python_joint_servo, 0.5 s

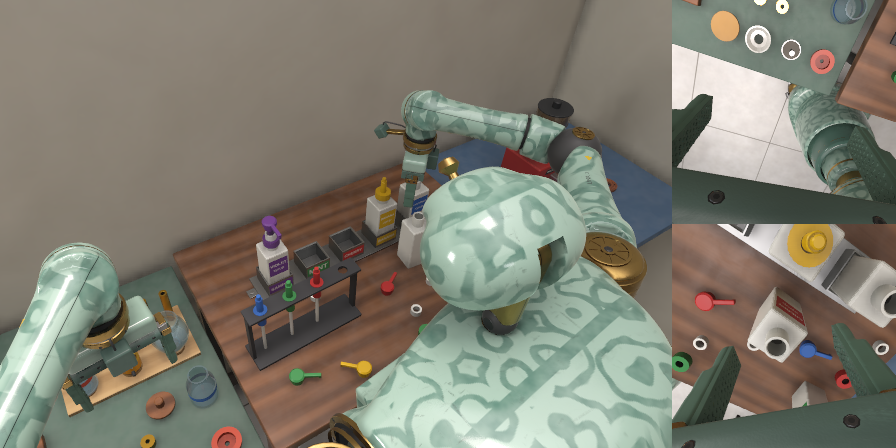R joints 93 56 -83 90 124 -113 32, 527 -348 213, 1 0 -100, 62 -78 0, 75. L joints 117 73 -88 120 152 -130 96, 388 339 329, 0 0 -100, -1 -100 0, 110. Torso joints 305. Base. Camera -65 345 993, 55 -44 -71, -61 -79 2
right.servo_j([1.631, 0.982, -1.453, 1.579, 2.163, -1.964, 0.564])
right.gripper.move(0.075)
left.servo_j([2.035, 1.276, -1.538, 2.102, 2.655, -2.277, 1.678])
left.gripper.move(0.110)
torso.move(0.305)
base.move(0.000, 0.000, 0.000)

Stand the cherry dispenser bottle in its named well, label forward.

right.servo_j([1.476, 1.063, -1.352, 1.713, 2.084, -1.937, -0.100])
